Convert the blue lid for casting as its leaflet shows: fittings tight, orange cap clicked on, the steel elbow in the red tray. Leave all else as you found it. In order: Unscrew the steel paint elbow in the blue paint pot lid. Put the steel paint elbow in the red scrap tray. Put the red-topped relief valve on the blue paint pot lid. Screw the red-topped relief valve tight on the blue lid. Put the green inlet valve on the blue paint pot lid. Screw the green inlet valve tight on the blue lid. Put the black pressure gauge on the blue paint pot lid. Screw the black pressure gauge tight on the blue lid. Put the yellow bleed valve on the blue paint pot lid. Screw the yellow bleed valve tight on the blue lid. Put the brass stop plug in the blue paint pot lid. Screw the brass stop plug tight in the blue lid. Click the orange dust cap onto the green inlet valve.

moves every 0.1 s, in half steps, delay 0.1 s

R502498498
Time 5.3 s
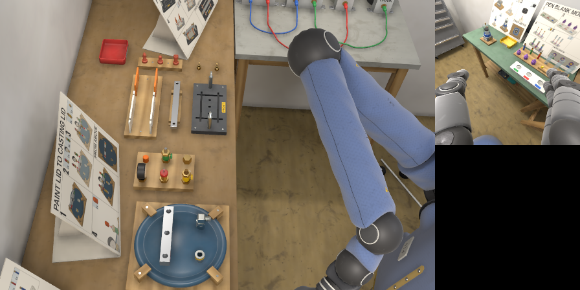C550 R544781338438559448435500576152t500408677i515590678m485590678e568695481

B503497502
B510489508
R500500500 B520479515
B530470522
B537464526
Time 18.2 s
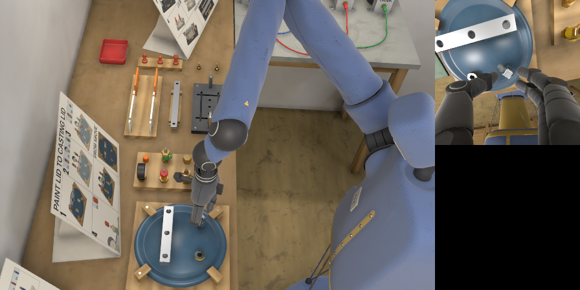C550 R509821451500600500539500592034t500471677i515528678m485528678e550686543

R502498496500594500500
R502496496500596500500
R500498496500596498500e485522512
R500500496500596498500
R500498496500596500500e489518507
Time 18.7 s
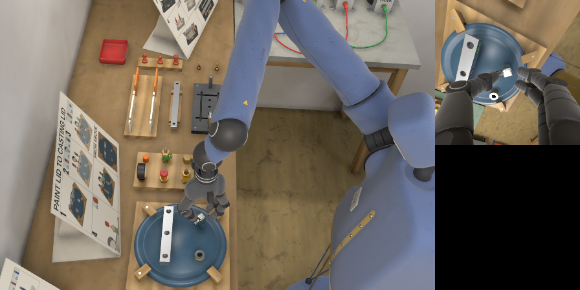C550 R509821450500600500596500527034t500471677i515528678m485528678e546691545

R500500496500596500500
R500506496500586500500
R500516498500572500500e482526504
R498524498500558500500e484524502
R500526498500542500500
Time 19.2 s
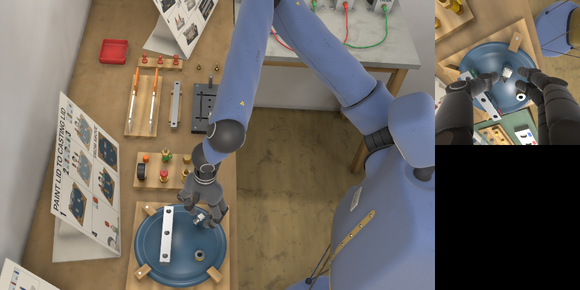C550 R509822450500600500585500448034t500471677i515528678m485528678e543697547

R502518498500524500500
hold
hold
R502498498
hold
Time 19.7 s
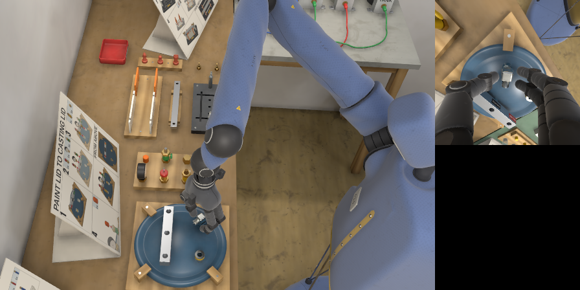C550 R509827450500600499573500431034t500471677i515528678m485528678e540700548

hold
R500498500502516500500t500501500i500498500m500499500
R500498500502530500500t500505500i500494500m500495500
R502498498500522500500
Rt500505500i500494500m500495500
R502496498500500500500t500505500i500494500m500495500
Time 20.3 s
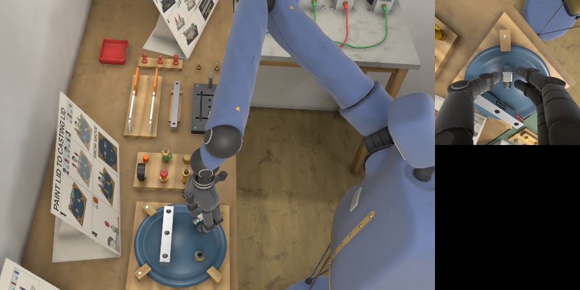C550 R508827450500600500562500422027t500475677i515524678m485524678e540701548

Rt500505500i500494500m500495500
R502498496500498500500t500505500i500494500m500495500
R502498496500490500500t500499500i500499499m500495500
R504498496502456500500m500495500e503490494
R504498496502420500500t500507498i500494498m500497499
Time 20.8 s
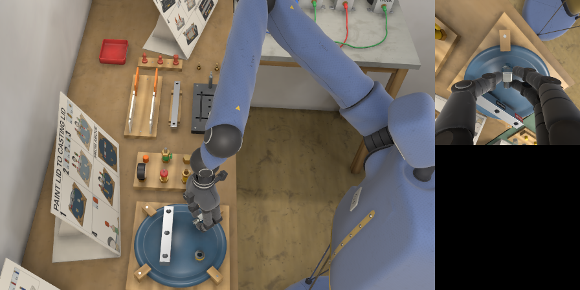C550 R508826450500600500564500424018t500478677i515519679m485518678e540701548

R506498495500402500500t500519493i500484495m500491496e509482493
R506498497500400500500t500529487i500477491m500483492
R508498497500402502500t500531485i500475489m500479490e511482495
R508498499500404502500t500530485e512482497
R506496499500404500500e512484497
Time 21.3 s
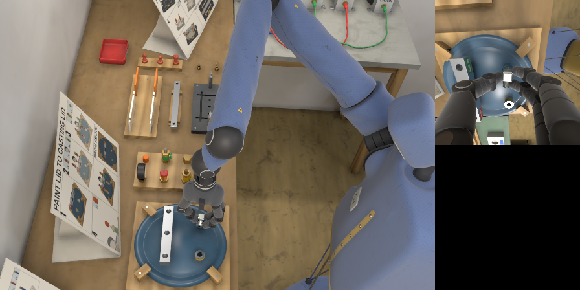C550 R509827450500600500600500497014t500480677i515518678m485515677e542696545

R506496499500404500500
R506496499500404500500e512484497
R506496501500406500500
R506496501500404502500e512484497
R504496502500404502500
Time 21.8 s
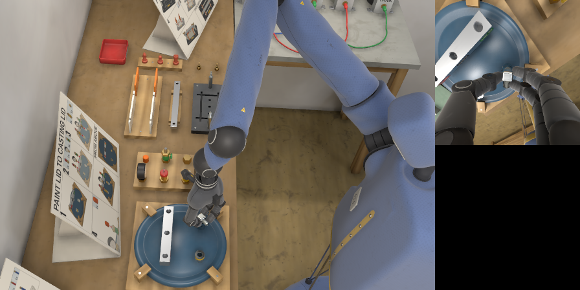C550 R510827450500600500564500577014t500480676i515518678m485515677e545691543

R504496502500406500500e511484495
R502496502500404500500
R502496502500404500500
R502496502500404500500e511486495
R500496502500404500500
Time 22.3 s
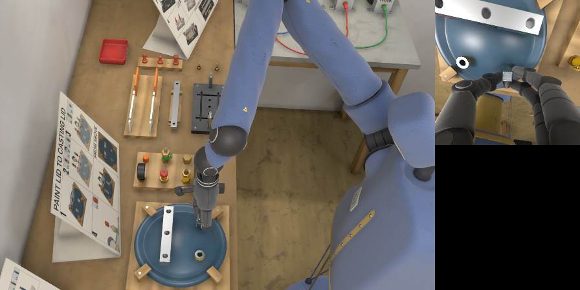C550 R511827451500600500479500598014t500480676i515518678m485515677e549686541

R500496500500404500500e513484490
R500496500500406500500
R500496500500406500500e511484489
R500496498500410500500
R500496498500422500500
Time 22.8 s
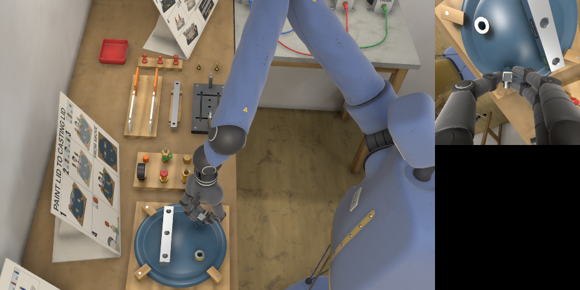C550 R510827452500600500411500545014t500480676i515518678m485515677e552681537

R500496498500444500500
R502496498500476500500
hold
R504496498500500500500
hold
hold
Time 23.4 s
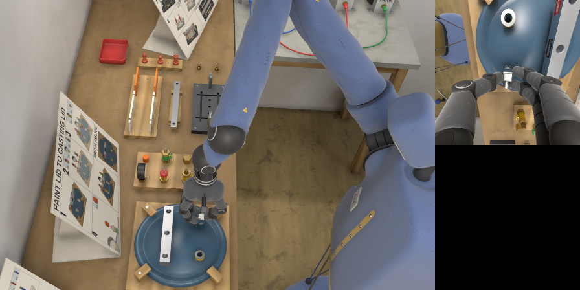C550 R509827452500600500400500506014t500480676i515519678m485515677e553679535

Rt500515494i500487496m500490496
R504496498500502500500t500499500i500499500m500499500
R504494498500504500500t500498500i500501500m500501500
R504490498500506498500t500497500i500502500m500502500
R504478498500518498500t500497499i500503499m500503499e508494503
R504468498500536500500t500493500i500507499m500509500
R504472496500562500500m500509500
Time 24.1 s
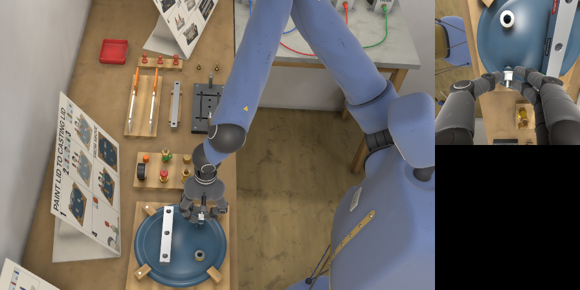C550 R510825452501600499401501512021t500477676i515522679m485518678e555678536

R503484494500586500500i500504500
R501492494500596500500e487516511
R499496494500596500500e489516509
R501498494500596500500
R501498494500596498500
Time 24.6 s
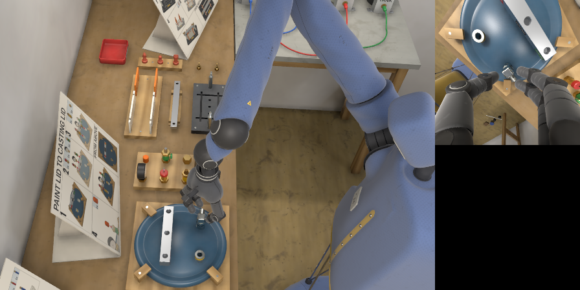C550 R510820451500600499436500577034t500471677i515528678m485527678e554680539

R500496496500596500500e485520512
R498498496500598500500
R500498496500596500500e485518510
R498500498500596500500
R500498500500598500500e487520511
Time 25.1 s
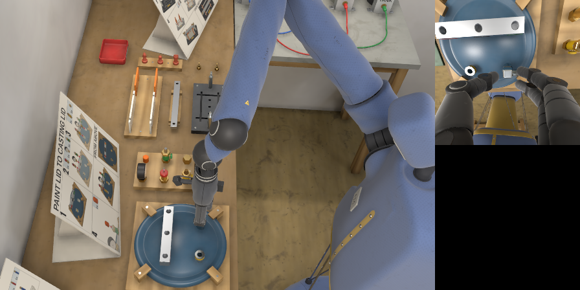C550 R509820451500600500522500598034t500471677i515528678m485527678e550686543

R500500500500598500500
R500498500500596500500e489520513
R500498502500596500500
R502504502500590500500
R504514502500580500500e483526510
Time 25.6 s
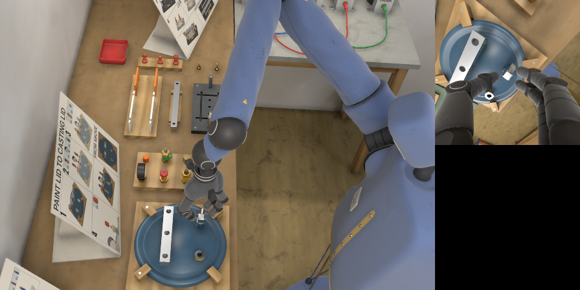C550 R509821452499600500590501543034t500471677i515528678m485527678e547691546

R504522500500560498500e484522504
R504528500500544500500
R502520498500526500500
R502508498500510500500
hold
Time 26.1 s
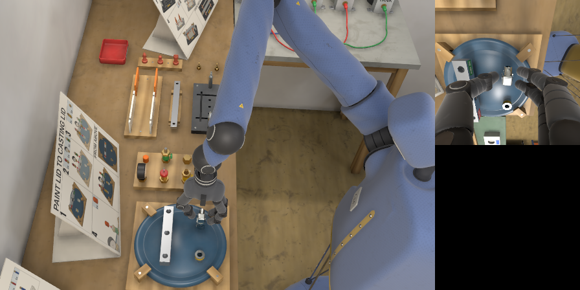C550 R509826452500600500600500492034t500471677i515528678m485527678e543696548

hold
hold
Rt500505500i500495500m500496500
hold
R502498498502498500500t500505500i500495500
Rt500505500i500495500m500496500
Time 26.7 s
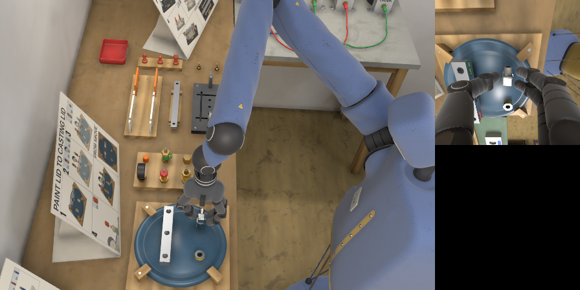C550 R509827452500600500600500492028t500475677i515524678m485525678e543697548

R502496498500498500500t500505500i500495500m500496500
Rt500505500i500495500m500496500
R502498498500498500500t500499500i500495500m500496501
R502498498500492500500i500495500m500500501
R500498498500458500500t500506498i500496499m500497499
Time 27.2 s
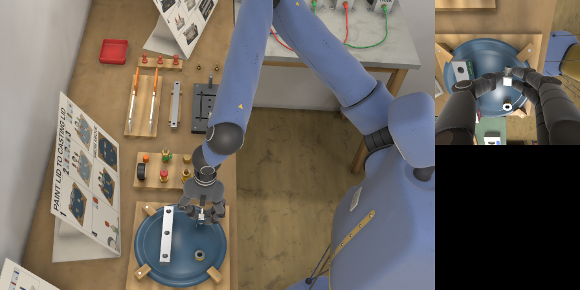C550 R509826452500600500600500493018t500479677i515518678m485520678e543697547

R498498496500424502500t500519493i500489495m500489495e505488491
R498498496500408502500t500528488i500481491m500481492
R499498494500404500500t500530485i500477489m500478490e509484489
R499496494502404500500m500478491
R501496494500404502500
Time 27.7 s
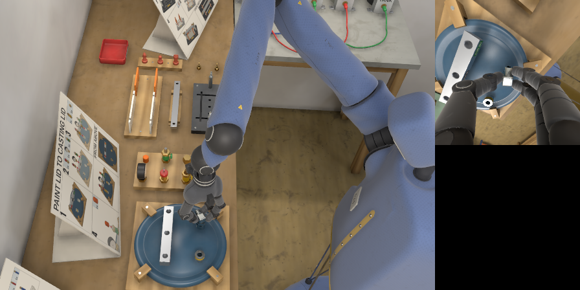C550 R508827452500600500583500556014t500481676i515516678m485519677e545693545

R501496494500404500500t500528486e509484491
R501496494500406500500
R503496494500404502500e509482487
R503496494500406502500
R503496494500404500500e511484489
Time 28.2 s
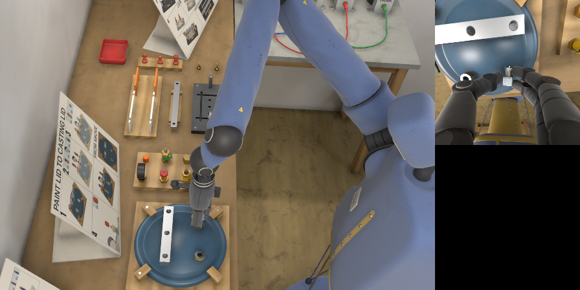C550 R508827451500600500508500600014t500481676i515516678m485519677e547688541

R506496495500402500500
R506496495500402500500e511482489
R506496495500402500500
R508496495500400500500e513482487
R508496497500404500500e513482487
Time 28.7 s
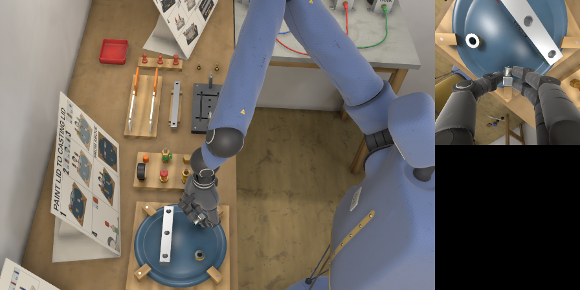C550 R508827450500600500426500567014t500481676i515516678m485519677e550683536

R506496497500416500500e511484489
R506496497500434500500
R504496498500464500500
hold
hold
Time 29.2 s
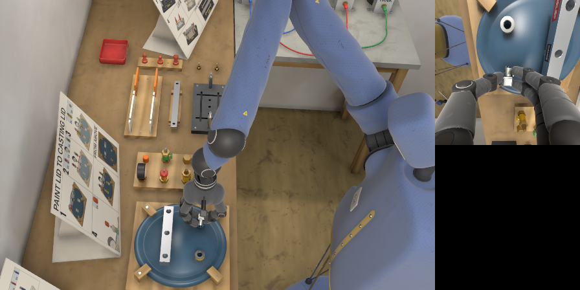C550 R509827450500600500400500506014t500481676i515517678m485519678e553679533

R504496498500500500500t500527487i500478490m500479492
Rt500513495i500489496m500490497
R502498498500502500500t500499500i500499500m500499500
R502496498t500498500i500501500m500501500
R504490498500504500500t500497500i500503500m500502500
R502478500500518500500t500497500i500504500m500503500
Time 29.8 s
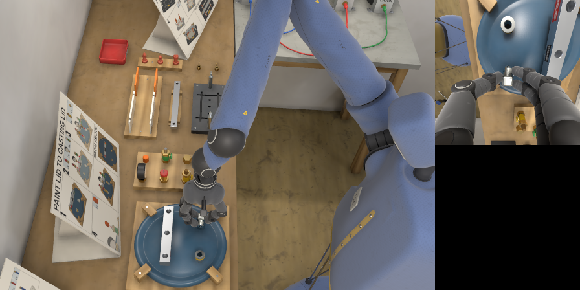C550 R509826450500600500400500507018t500479677i515518678m485521678e553679533

R500468500500536500500t500493500i500509500m500507500
R500472500500562500500i500508500m500507499e506502515
R500484500500584500500m500504500e496510517
R500492500500592500500t500498500m500501500e490518519
R500496500500596500500m500499500e486520520
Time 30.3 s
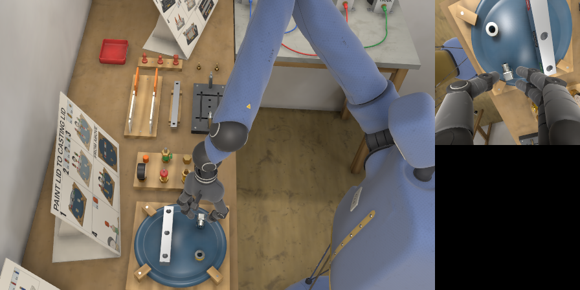C550 R509821450500600499413500549033t500472676i515527678m485528678e554679536

R502498500500596500500
R502498500500596500500e486522518
R504498500500596500500
R504498498500596500500e487520513
R504498496500596500500
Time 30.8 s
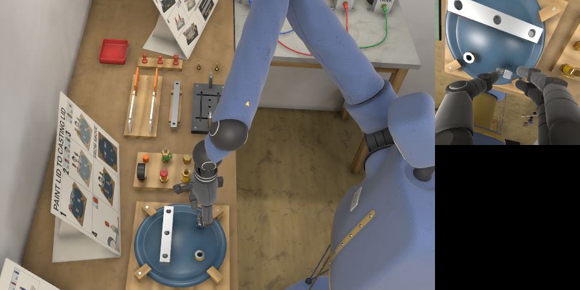C550 R509821451499600500484500599034t500471677i515528678m485528678e551684541

R502498496500596500500e487520511
R502498496500596500500
R502498496500596500500e485520510
R502498496500596500500
R502498496500596500500e487520508
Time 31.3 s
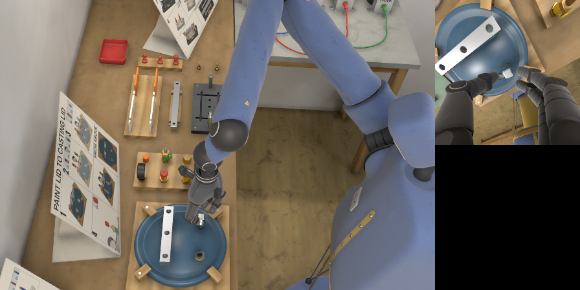C550 R509821450499600500568500573034t500471677i515528678m485528678e548689544

R502506496500588498500
R500514496500576500500e480526504
R500524496500562500500e480526502
R500528496500544500500e480526500
R500520498500526500500
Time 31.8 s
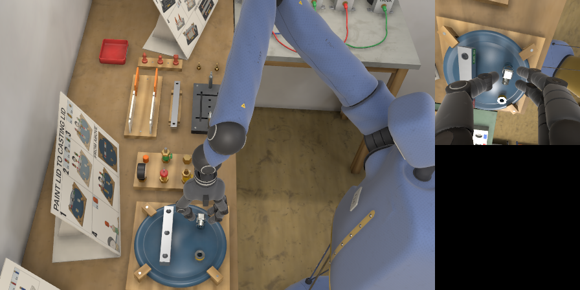C550 R509824450500600500600500506034t500471677i515528678m485528678e544694545

hold
R504500498500502500500
hold
hold
R500498498t500501500i500499500
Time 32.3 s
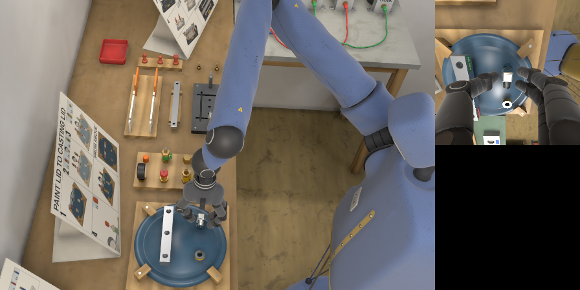C550 R509827450500600500600500494034t500471677i515528678m485528678e542697545

Rt500505500i500494500m500495500
R502498498500498500500
Rt500505500i500494500m500495500
Rt500505500i500494500m500495500
R502496498500498500500t500505500i500494500m500495500
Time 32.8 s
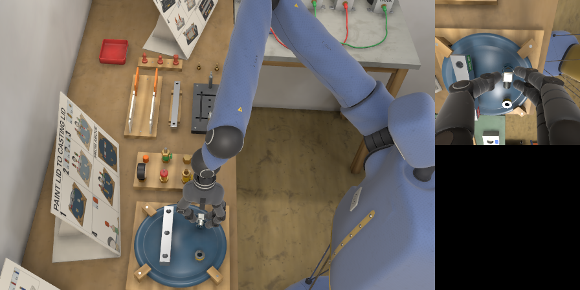C550 R509827450500600500600500495023t500477676i515522678m485523678e542697545

Rt500505500i500499499m500495500
R500498498500498500500t500499500i500500499m500495500
R502498498500490500500m500495500
R504498498500458502500t500502499i500498499m500499500
R506498499500422502500t500514496i500489497m500492497e509484493
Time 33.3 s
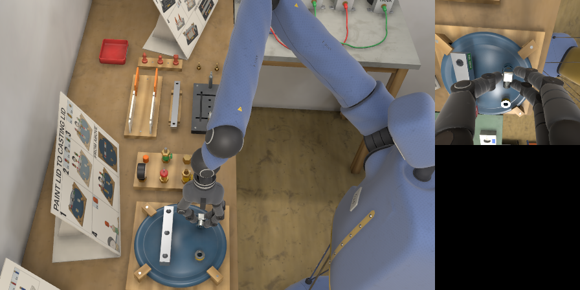C550 R509826450500600500600500503019t500478677i515522678m485517678e542697545

R506498499502404500500t500524490i500481493m500485493
R506496499502400500500t500531485i500475490m500479490
R504496500500402500500e512484497
R504496502500404500500
R504496502500406502500e513482494
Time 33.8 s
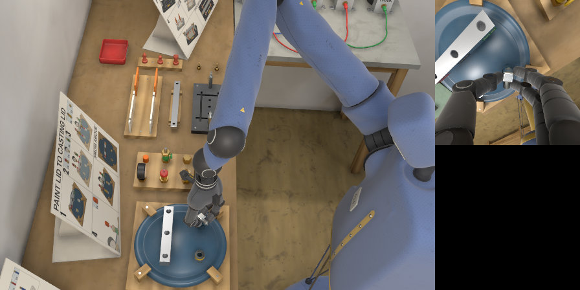C550 R510827450500600500561500579014t500481676i515520678m485515677e545692543

R504496502500406502500
R504496502500406500500
R502496502500406500500e513484494
R502496502500404500500
R500494502500404500500
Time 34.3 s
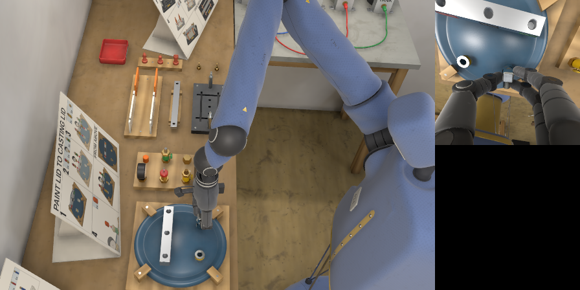C550 R510827451500600500477500597014t500481676i515520678m485515677e548687541

R500494502500406500500e511484493
R500494502500406502500
R498494502500404502500
R498494500500408500500e511484487
R498494500502420500500
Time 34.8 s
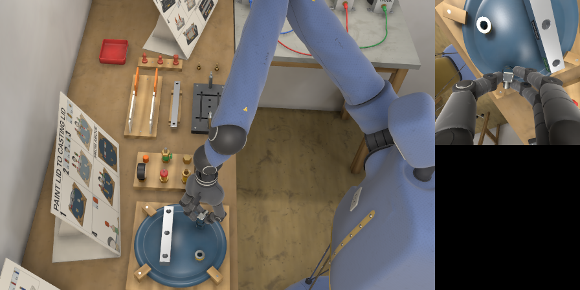C550 R510827452500600499410500543014t500481676i515520678m485515677e551682538

R498494500502436500500
R500494498500464500500
R502494498500488500500
hold
hold
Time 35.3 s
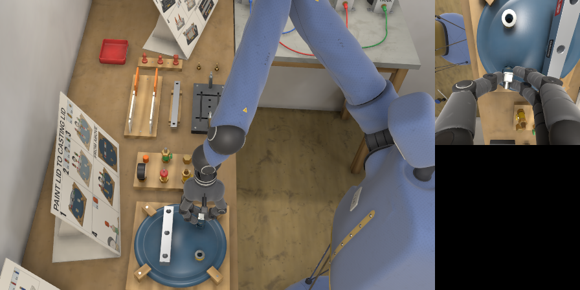C550 R510827452500600500400500505014t500481676i515520678m485515677e553679536

R502496498500502500500t500521491i500482493m500486494
Rt500506498i500495499m500496499
R502492498500502500500t500499500i500501500m500501500
R502488498500506500500t500498500i500502500m500502500
R502476498500518500500t500497499i500503499m500503499
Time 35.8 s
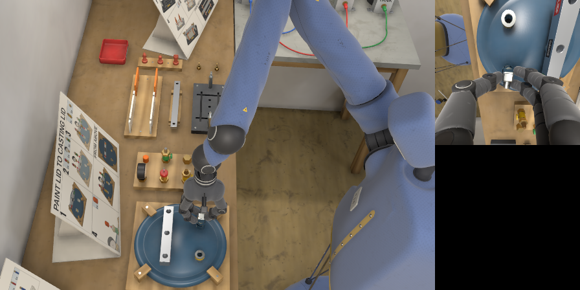C550 R510826452500600500400500507018t500479677i515522679m485517678e553679536

R504468498500534500500t500496499i500504499m500505499
R504472496500560500500t500493500i500506500m500509500e507498509
R503484494500582500500i500504500m500508501e497508508
R501492492500592500500e489516511
R499496494500594500500e485522514
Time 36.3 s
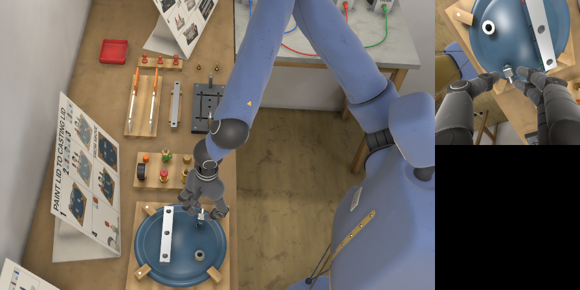C550 R510820452500600499417500555032t500472676i515527678m485526678e555679538

R500498496500596500500
R502498496500596500500e483522514
R500498496500598500500
R499498494500598500500e485520510
R498498498500600500500
